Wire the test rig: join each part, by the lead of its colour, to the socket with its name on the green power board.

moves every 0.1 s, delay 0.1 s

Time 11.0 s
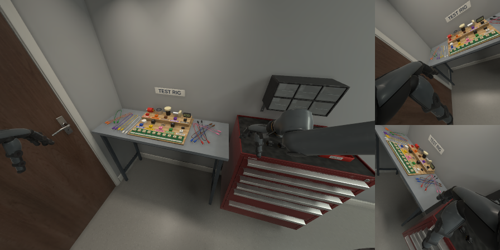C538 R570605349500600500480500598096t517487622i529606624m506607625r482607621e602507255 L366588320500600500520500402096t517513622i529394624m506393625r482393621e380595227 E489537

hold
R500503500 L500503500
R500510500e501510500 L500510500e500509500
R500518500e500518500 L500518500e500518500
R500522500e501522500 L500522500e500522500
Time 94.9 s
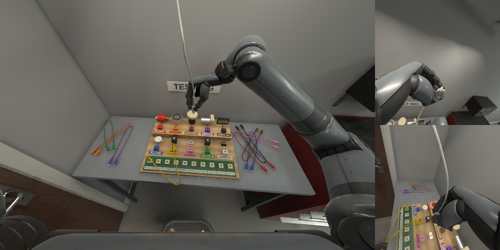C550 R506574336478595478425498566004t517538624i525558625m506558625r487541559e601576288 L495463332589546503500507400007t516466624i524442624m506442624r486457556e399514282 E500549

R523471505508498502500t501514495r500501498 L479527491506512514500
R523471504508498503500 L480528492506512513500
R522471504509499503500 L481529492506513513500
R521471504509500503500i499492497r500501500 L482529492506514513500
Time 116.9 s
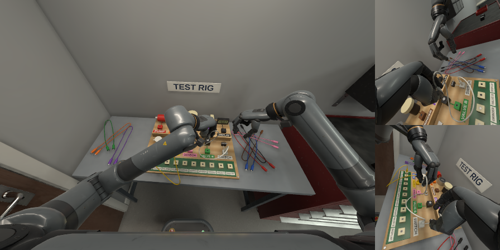C550 R558611333487598485422499563027t517525623i526569625m506569625r487540566e615594248 L521616331518598502425515435003t516464623i524444625m506446624r486457556e423612275 E500549

L469522475492510497500t503477492i499514495m500510495
L473524475495508497500t503476490i499515494
L482531482497505498500t503479492i499514495
R500500500 L491537491t503483494i499512496m500508496
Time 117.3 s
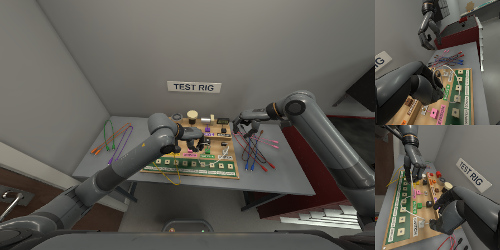C550 R558611333487598485422499563027t517525623i526569625m506569625r487540566e615594248 L508625319522597487417511445003t516464623i524444626m506446625r486457556e411613263 E500549

L497538498499501500500e499506482
L500536500
L501527500
L500519500
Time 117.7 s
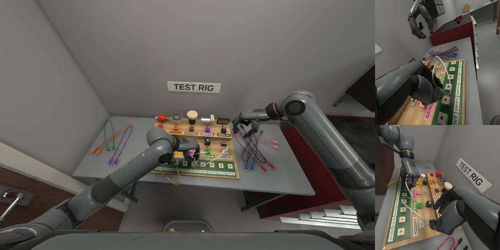C550 R558611333487598485422499563027t517525623i526569625m506569625r487540566e615594248 L506641317522596485416511447003t516464623i524443626m506446625r486457556e409615255 E500549

L499512500
L500509500
L500506500
L500505500500500500500t502481494i499513495m500509496
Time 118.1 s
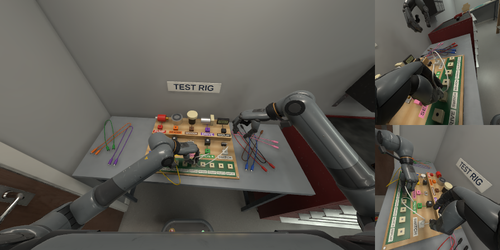C550 R558611333487598485422499563027t517525623i526569625m506569625r487540566e615594248 L506647317522596485416511447003t516464623i524443626m506446625r486457556e409616253 E500549

Lt503479492i499514494m500510495
Lt503477491i499515494m500511494
Lt503476490i499516494
hold
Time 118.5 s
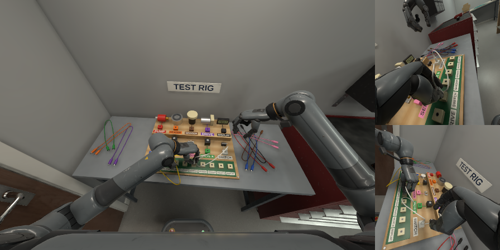C550 R558611333487598485422499563027t517525623i526569625m506569625r487540566e615594248 L506648317522596485416511447003t516464623i524444626m506446625r486457556e409616253 E500549

hold
L499505498501500500500
L499506497503500500500
L499507497
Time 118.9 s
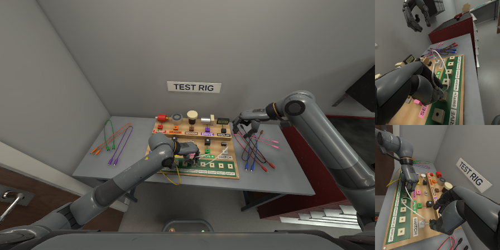C550 R558611333487598485422499563027t517525623i526569625m506569625r487540566e615594248 L506648317522596486416512447002t516463623i524444626m506445625r486457556e409616253 E500549

L498509497
L498511498
L498511498
L498512498499500501500
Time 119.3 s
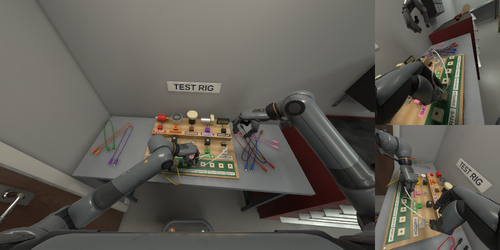C550 R558611333487598485422499563027t517525623i526569625m506569625r487540566e615594249 L506649317523597489416514448002t516463623i524443626m506445625r486457556e409616251 E500549

L499513498
L499512498
L499513498
L499515499
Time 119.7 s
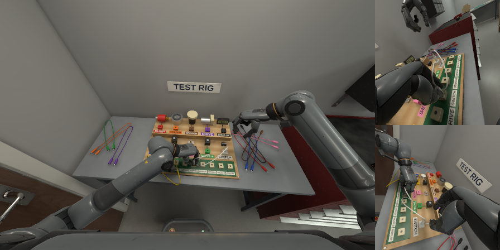C550 R558611333487598485422499563027t517525623i526569625m506569625r487540566e615594249 L506650317524597490416515448002t516462623i524443626m506445625r486457556e409616251 E500549

L500501501500500500500
hold
L501501502
hold
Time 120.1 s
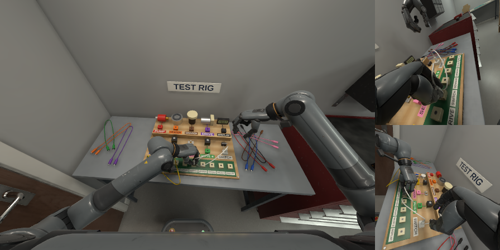C550 R558611333487598485422499563027t517525623i526569625m506569625r487540566e615594248 L506650317524597490416515448002t516463623i524444626m506445625r486457556e408616250 E500549

hold
hold
L500499501
L500498501
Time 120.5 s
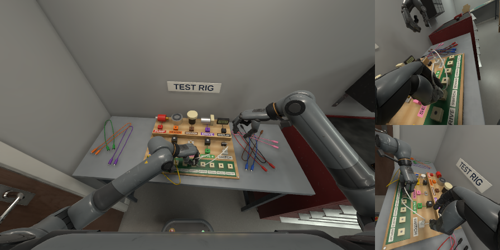C550 R558611333487598485422499563027t517525623i526569625m506569625r487540566e615594249 L506650317524597490416515448002t516463623i524444626m506445625r486457556e409616251 E500549

Lt503480493i499514495m500511495
L500498501t503483494i499513495m500510495
Lt503480493i499514495m500511495
Lt503483494i499513495m500509495
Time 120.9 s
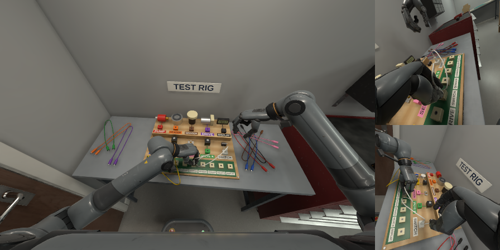C550 R558611333487598485422499563027t517525623i526569625m506569625r487540566e615594248 L506649317523597490416515448003t516463623i524444626m506445625r486457556e408616250 E500549

R501500500t500502500i500497500m500497500 Li499512495
R505501501500499499500t500503499m500498499 Lt502490496i499507497m500503497r500501502
R512501502500498499500t500511498i500494499m500495498r500500498 Lt501502499i500496499m500494499r500503506
R521503502501497498500t500501500i500498500m500499500r500500501 Lt501510500i501486500m500487499r500501506
R529508502501496497500t500507499i500496499m500496499r500500499 L500497501t501512501i501488499m500486500r500502507
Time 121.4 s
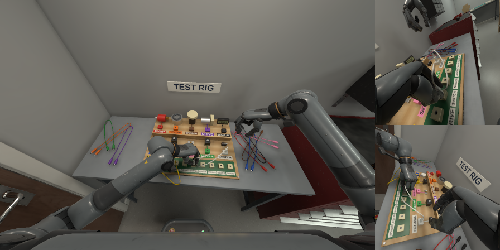C550 R562611334488598485421500561017t517531622i525564624m506565623r487541565e615593248 L506649317524597490416515448007t516465623i525441625m506443624r487459560e409616250 E500549

R536513500502495497500t500496501i500502500m500501501r500500501 L500494502t500510501m500491501r500500506
R538519495503494497500 L499489505t500504500i500498499r500501504
R533527489504493497500 L499480510
R525533483505493497500 L499471515i500501500m500501500
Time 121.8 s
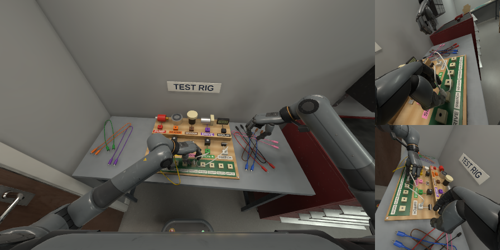C550 R576617333493599487417501556018t517530623i525565624m506565624r487540566e617592244 L505646318524597490416515448028t517475624i526431625m506431625r487460566e408616252 E500549

R513537479506493497500 L498466518
R502538477506493497500 L498463518
R494534477505493498500 L497462519
R490528481505494498500 L495463520
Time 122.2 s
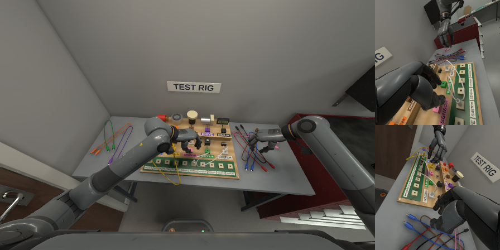C550 R582634324499600496411501545021t517528623i525566624m506565624r487540566e615595232 L505630327524597490416515448027t517475623i525432625m506432625r487460567e408613261 E500549

R491520487504496499500 L491467522500501499500
R493513491502498499500 L486470525500502497500
R496506495 L479472529499504495500
L474472531498505495500e497486516
